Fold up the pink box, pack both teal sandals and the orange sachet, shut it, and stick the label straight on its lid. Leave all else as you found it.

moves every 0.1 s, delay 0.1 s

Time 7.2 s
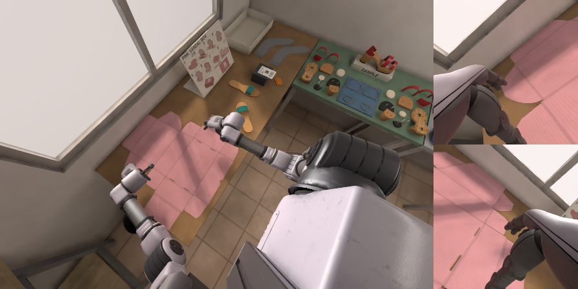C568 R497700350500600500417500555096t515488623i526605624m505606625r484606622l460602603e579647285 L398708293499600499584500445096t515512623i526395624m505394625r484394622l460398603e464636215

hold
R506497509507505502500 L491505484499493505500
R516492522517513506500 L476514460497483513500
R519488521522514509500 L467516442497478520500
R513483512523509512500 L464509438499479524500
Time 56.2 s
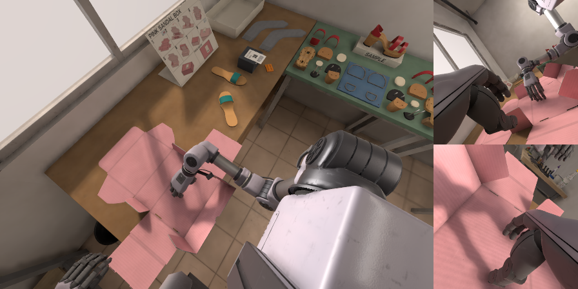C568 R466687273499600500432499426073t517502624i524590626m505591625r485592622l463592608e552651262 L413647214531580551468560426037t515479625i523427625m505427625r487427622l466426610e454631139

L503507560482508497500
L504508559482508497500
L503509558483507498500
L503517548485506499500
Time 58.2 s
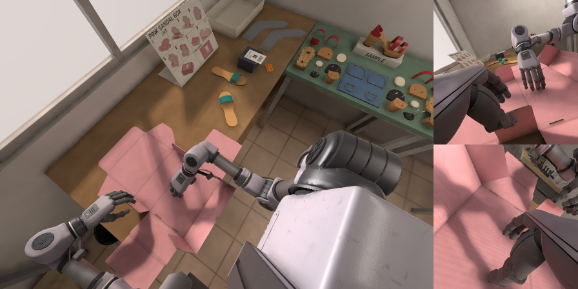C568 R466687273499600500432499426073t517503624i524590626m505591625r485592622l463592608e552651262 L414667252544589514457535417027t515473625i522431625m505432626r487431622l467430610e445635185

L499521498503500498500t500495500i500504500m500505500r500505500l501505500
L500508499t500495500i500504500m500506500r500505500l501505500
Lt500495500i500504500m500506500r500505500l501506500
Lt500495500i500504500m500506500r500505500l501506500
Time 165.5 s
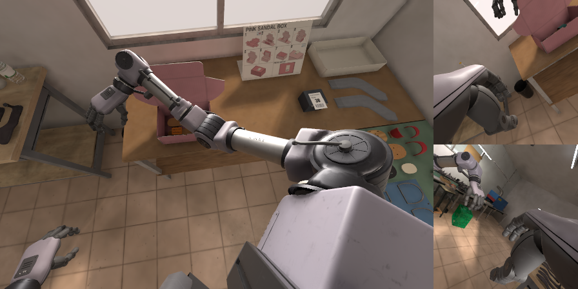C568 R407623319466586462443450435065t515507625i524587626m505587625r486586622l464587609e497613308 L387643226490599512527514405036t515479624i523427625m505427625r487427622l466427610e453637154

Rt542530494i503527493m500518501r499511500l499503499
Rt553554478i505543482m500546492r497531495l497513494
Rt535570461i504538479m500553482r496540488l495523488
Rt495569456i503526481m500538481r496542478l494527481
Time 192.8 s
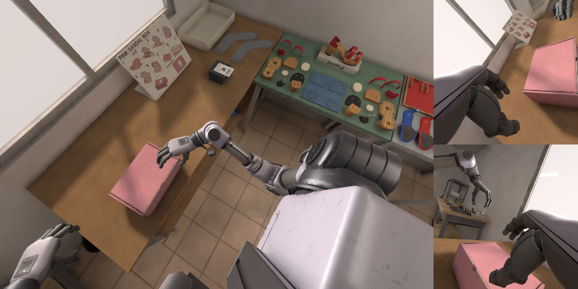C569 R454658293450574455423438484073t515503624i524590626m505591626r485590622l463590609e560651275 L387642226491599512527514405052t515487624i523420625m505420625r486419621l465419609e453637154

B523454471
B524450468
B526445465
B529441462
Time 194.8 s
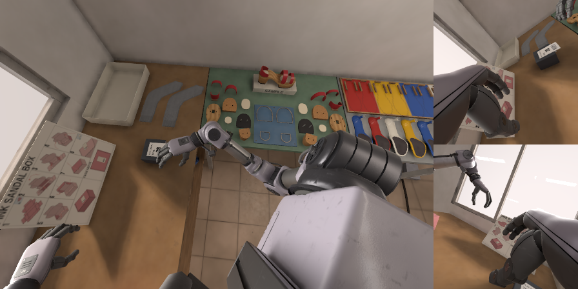C568 R454658293450574455423438484073t515503624i524590626m505591626r485590622l463590609e560651275 L387642226491599512527514405052t515487624i523420625m505420625r486419621l465419609e453637154

hold
hold
hold
R500500500
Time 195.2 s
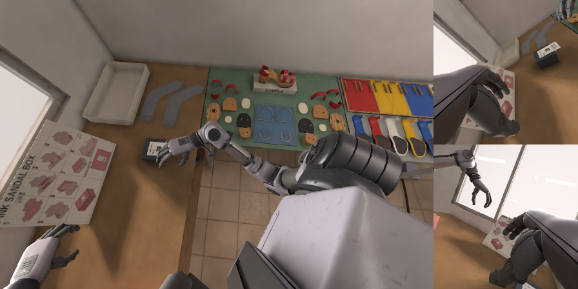C568 R454658293450574455423438484073t515503624i524590626m505591626r485590622l463590609e560651275 L387642226491599512527514405052t515487624i523420625m505420625r486419621l465419609e453637154

hold
hold
hold
R502518517500505507500t500502500i500499500m500499500r500499500l500499501
R504537535499510514500t500506500i500496500m500495500r500496500l501495501
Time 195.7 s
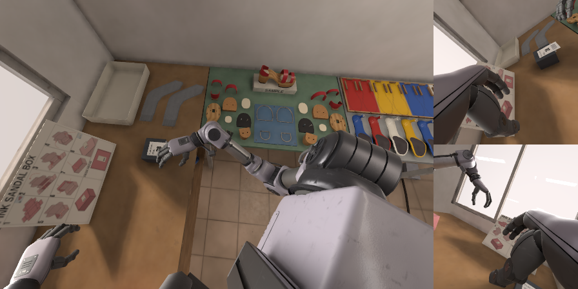C568 R453658293449573455424437485073t515503624i524590626m505591626r485590622l463590609e563651277 L387642226491599512527514405052t515487624i523420625m505420625r486419621l465419609e453637154

R507546543499512517500t500509500i499493500m500492500r501492500l502492500
R506545544499513517500t500510500i499490500m500490500r501490500l502491500
R505544542499513517500t500511500i499490500m500489500r501490500l502491500
R505540539499512515500t500511500i499489500m500489500r501490500l502491500
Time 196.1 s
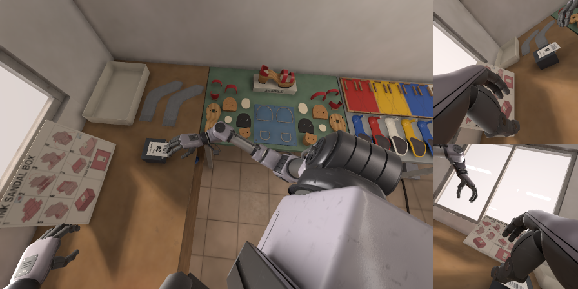C568 R455677312426557465440420498053t515513624i524581626m505581626r486581622l465580609e569647292 L387642226491599512527514405052t515487624i523420625m505420625r486419621l465419609e453637154

R503526527500508510500t500509500i500495500m500494500r500495500l501495500
R500509510500503504500t500502500i500495500m500495500r500494500l501496500
R500502501500501501500t500502500i500496500
Rt500503499i500496499m500497499
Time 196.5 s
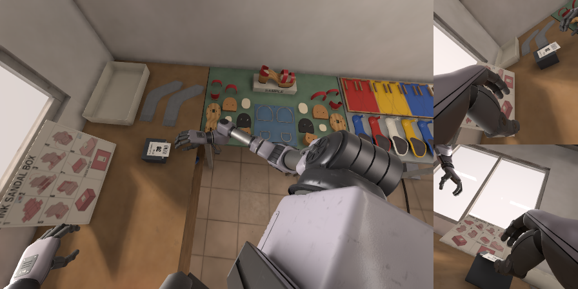C568 R455685321416547472450413504035t515522624i523572626m505572626r487572622l467572609e565647296 L387642226491599512527514405052t515487624i523420625m505420625r486419621l465419609e453637154

Rt500499500i500498500
Rt500501500i500499500
Rt501506499i500496499m500498500
R500500499t500501500i500501500m500500501
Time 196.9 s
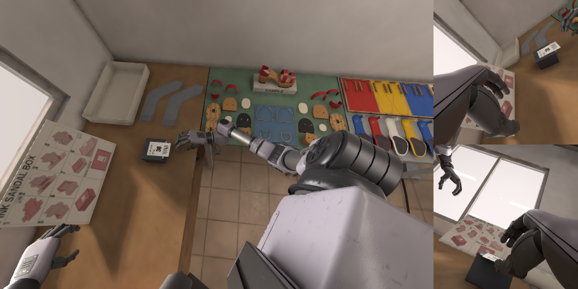C568 R456685321416547473450413504029t515525624i522568625m505569625r487570622l467571610e565647296 L387642226491599512527514405052t515487624i523420625m505420625r486419621l465419609e453637154

Ri500502500
Rm500501500
hold
hold
R490507499
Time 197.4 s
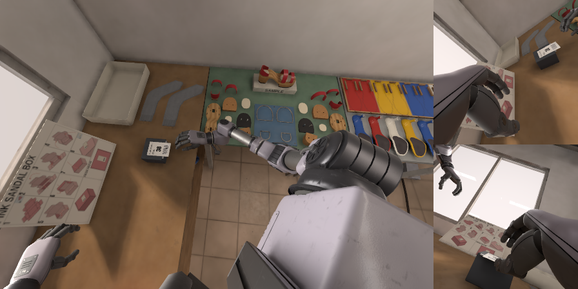C568 R456685321416547472450413504031t515524624i523570625m505570625r487570622l467571610e565647296 L387642226491599512527514405052t515487624i523420625m505420625r486419621l465419609e453637154

R480513498
R474514499
R476513501
R478510502
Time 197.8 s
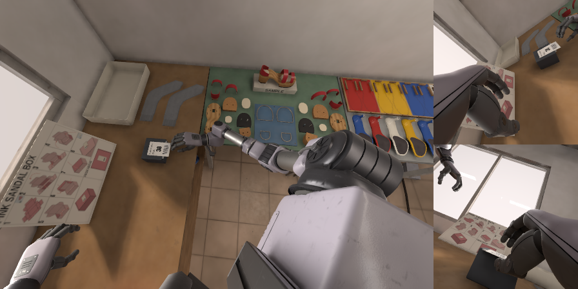C568 R446691321416547472450413504031t515524624i523570625m505570625r487570622l467571610e553647297 L387642226491599512527514405052t515487624i523420625m505420625r486419621l465419609e453637154

R479505501
R480502502
R482501502
R488500501
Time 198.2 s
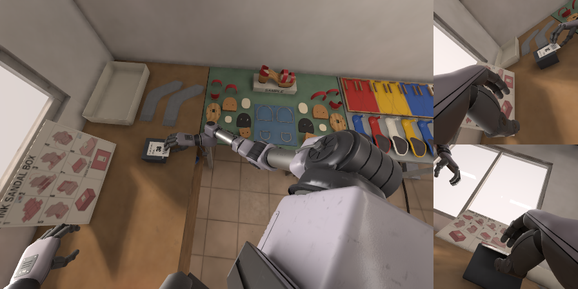C568 R437692321416547472450413504031t515524624i523570625m505570625r487570622l467571610e542645299 L387642226491599512527514405052t515487624i523420625m505420625r486419621l465419609e453637154

hold
hold
hold
hold
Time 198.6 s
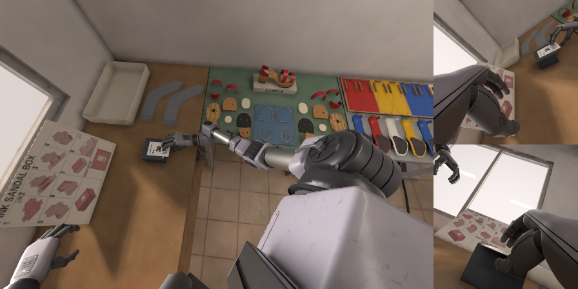C568 R436693321416547472450413504031t515524624i523570625m505570625r487570622l467571610e541644299 L387642226491599512527514405052t515487624i523420625m505420625r486419621l465419609e453637154

hold
Rt500503500i500497500m500497500r500496500l501497500
Rt500504500i500496500m500495500r501494500l501495500
Rt500504500i500496500m500495500r501494500l501495500
Rt500504500i500496500m500495500r501494500l501495500
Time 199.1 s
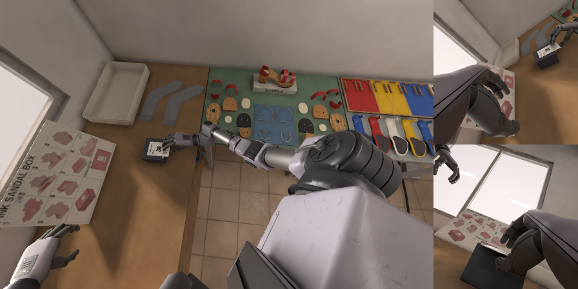C568 R436693321416547472450413504024t515528624i522567625m505565625r488565622l468567610e541644299 L387642226491599512527514405052t515487624i523420625m505420625r486419621l465419609e453637154

Rt500503500i500496500m500495500r501494499l501495500
Rt500503500i500496500m500495500r501494499l501494500
Rt500503500i500496500m500495500r501494500l501494500
Rt500504500i500496500m500495500l501494500
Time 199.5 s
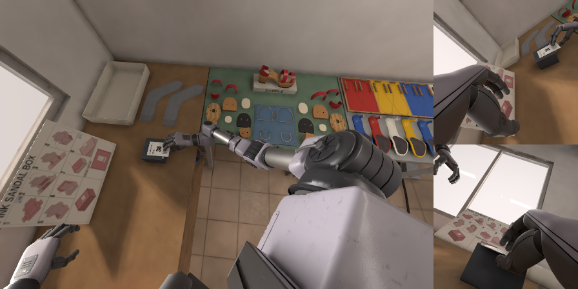C568 R436693321416547472450413504014t515531624i522562625m505559625r488557622l469560610e541644299 L387642226491599512527514405052t515487624i523420625m505420625r486419621l465419609e453637154

Rt500504500i500496500m500495500r500495500l501494500
Rt500504500i500495500m500495500r500495500l501494500
Rt500504500i500495500m500495500r500499500
R500501500t500499500i500495500
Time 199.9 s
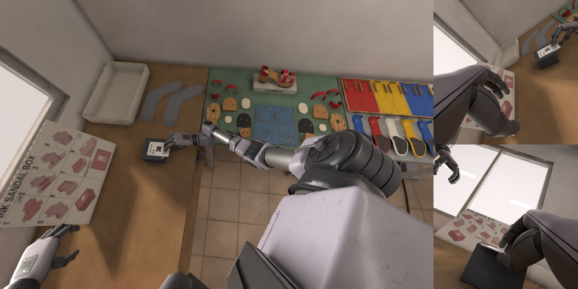C568 R436692321416547472450413504005t515535625i521556625m505553626r489554622l471553610e541644299 L387642226491599512527514405052t515487624i523420625m505420625r486419621l465419609e453637154

Rt500499500i500495500m500499500
Rt500506498i500498499m500497498r500498499l500498500
Rt501516495i500496497m500495497l501497500
Rt502522492i499493496m500493496r500497499
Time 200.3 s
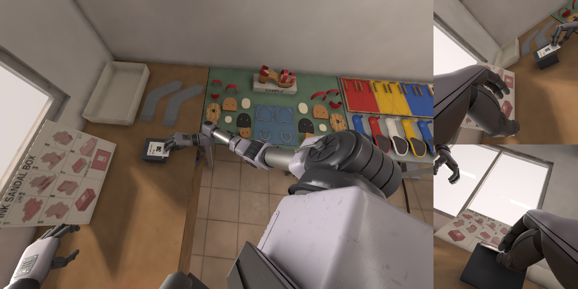C568 R436692321416547472450413504001t515537624i521551624m505554626r489554622l471550610e541644299 L387642226491599512527514405052t515487624i523420625m505420625r486419621l465419609e453637154

Rt502520493i499493497m500491496r500495498
Rt502517494m500490495
Ri499492497
Rt502515494
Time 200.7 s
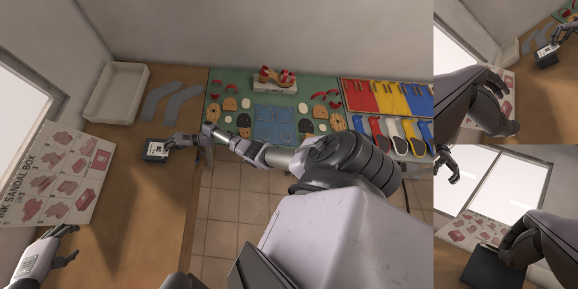C568 R436692321416547473451413504000t515540623i521551624m505554626r489554622l472549610e541644299 L387642226491599512527514405052t515487624i523420625m505420625r486419621l465419609e453637154

Rm500490495
hold
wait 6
R501500500
R502495500
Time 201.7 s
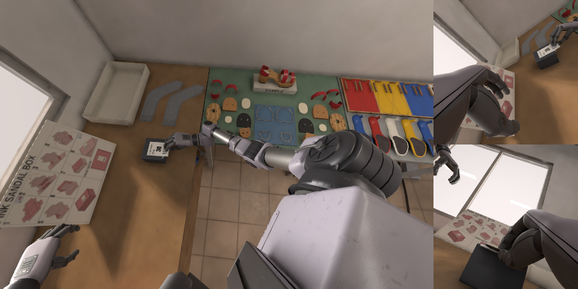C568 R436692321416547472451413504000t515540623i521550624m505553626r489554622l472549610e541644299 L387642226491599512527514405052t515487624i523420625m505420625r486419621l465419609e453637154

R504489500
R507482500
R510475500t502516494i499491496
R510468499
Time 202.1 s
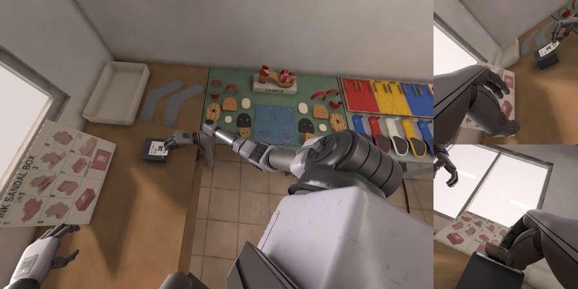C568 R439684321416547472450414504000t515541623i521551624m505551625r489550620l472549610e549647296 L387642226491599512527514405052t515487624i523420625m505420625r486419621l465419609e452637154

R513462498
R518458498
R521456498
R522455498
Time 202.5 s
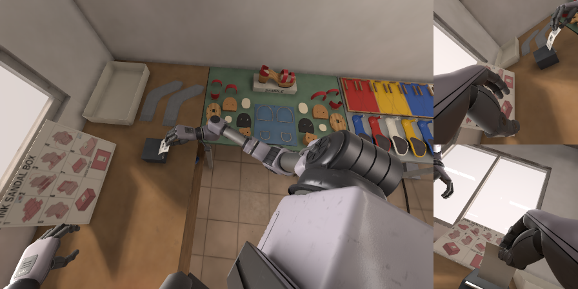C568 R446667321416548473449414504000t515541623i521551624m505551625r489550620l472549610e564647294 L387642226491599512527514405052t515487624i523420625m505420625r486419621l465419609e452637154

R517464498
R508482499
hold
hold
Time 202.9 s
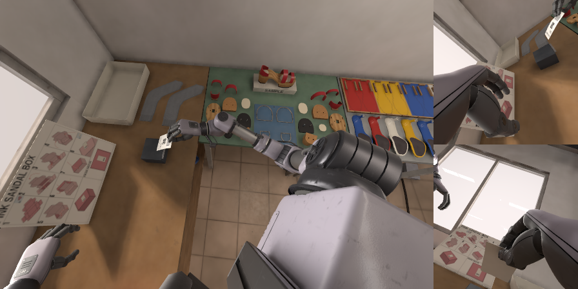C568 R450658320416547472450414504000t515541623i521551624m505551625r489550620l472549610e572646296 L387642226491599512527514405052t515487624i523420625m505420625r486419621l465419609e453637154

hold
hold
hold
R500501501
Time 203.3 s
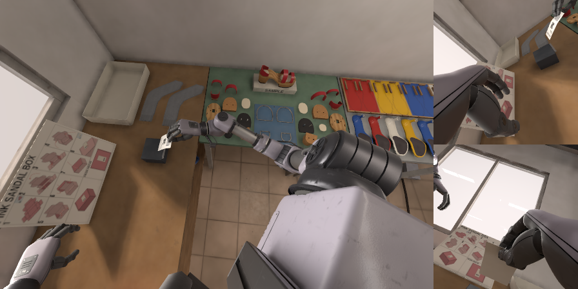C568 R450658320416547472450413504000t515541623i521551624m505551625r489550620l472549610e572646296 L387642226491599512527514405052t515487624i523420625m505420625r486419621l465419609e453637154

hold
hold
hold
B499501501
B497505503
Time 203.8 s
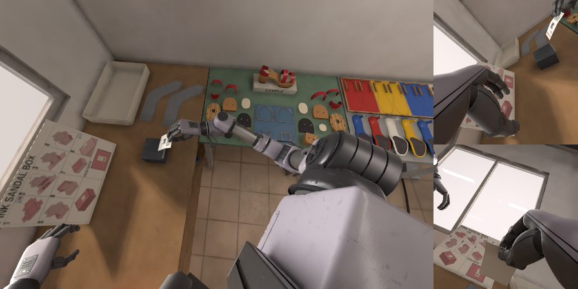C568 R450658321416547472450413504000t515541623i521551624m505551625r489550620l472549610e572646296 L387642226491599512527514405052t515487624i523420625m505420625r486419621l465419609e453637154

B493510506
B489516509
Rt502515494i499489495m500493497 B485522512
B481527515
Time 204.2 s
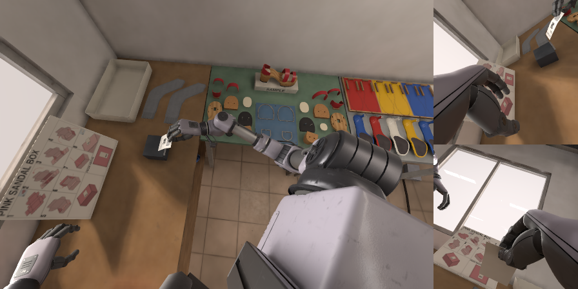C568 R450658321416547472450413504000t515541623i521551624m505551625r489550620l472549610e571646295 L387642226491599512527514405052t515487624i523420625m505420625r486419621l465419609e453637152

B477532518
B474536521
B472540524
B469544526
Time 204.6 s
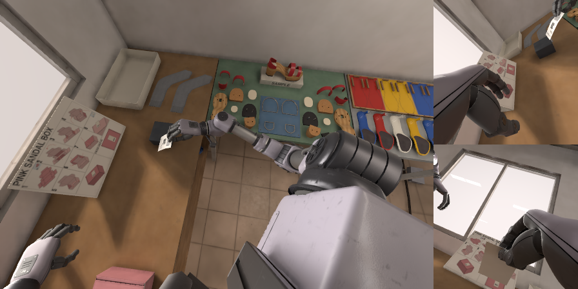C568 R450658321416547472450413504000t515540623i521551624m505551625r489550620l472549610e571646293 L387642226491599512527514405052t515487624i523420625m505420625r486419621l465419609e453637150

B466547527
B463550529
B461553532
B460555533
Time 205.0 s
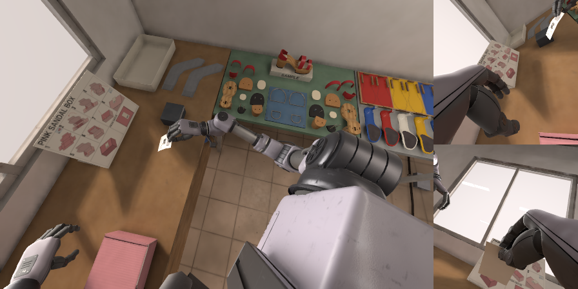C568 R450658321416547472450413504000t515540623i521551624m505551625r489550620l472549610e571646293 L387642226491599512527514405052t515487624i523420625m505420625r486419621l465419609e453637149

B459556533
B458558534
B457559535
B456560536
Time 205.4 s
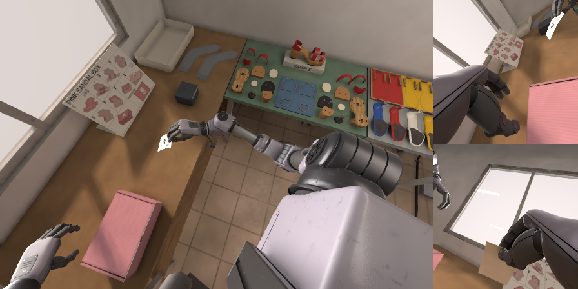C568 R450658321416547473450413504000t515540623i521551624m505551625r489550620l472549610e571646292 L387642226491599512527514405052t515487624i523420625m505420625r486419621l465419609e454637149

B457558535
B458558534
B460556533
B460555532
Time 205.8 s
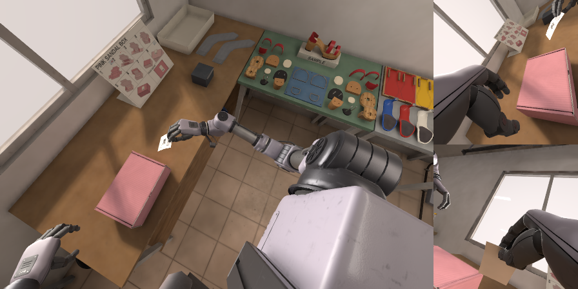C568 R450658321416547472450413504000t515540623i521551624m505551625r489550620l472549610e571646293 L387642226491599512527514405052t515487624i523420625m505420625r486419621l465419609e453637149

B462552531
B464550529
B466547528
B468544526
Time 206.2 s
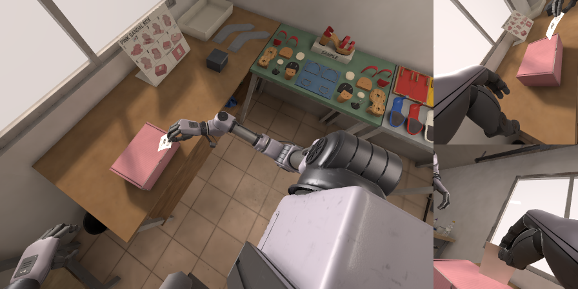C569 R450658320416547472450413504000t515540623i521551624m505551625r489550620l472549610e571646294 L387642226491599512527514405052t515487624i523420625m505420625r486419621l465419609e453637150

B471541524
B475536521
Rt502514495 B478531518
B481526515
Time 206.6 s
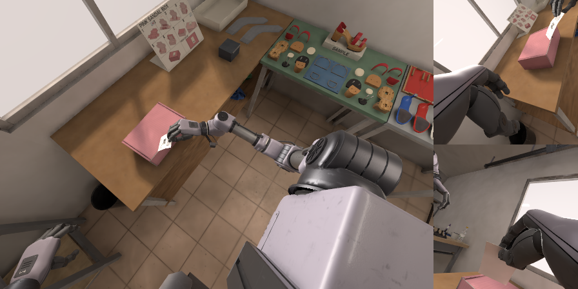C569 R450658320416547472450413504000t515540623i521551624m505551625r489550620l472549610e571646294 L387642226491599512527514405052t515487624i523420625m505420625r486419621l465419609e453637152

B485521512
B489516510
B493511506
B497505503
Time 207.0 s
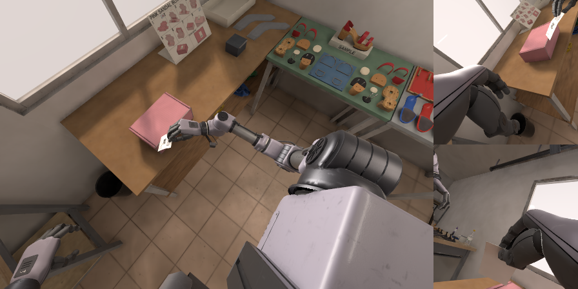C569 R450658320416547472450413504000t515540624i521551624m505551625r489550620l472549610e572646296 L387642226491599512527514405052t515487624i523420625m505420625r486419621l465419609e453637154

hold
hold
hold
hold
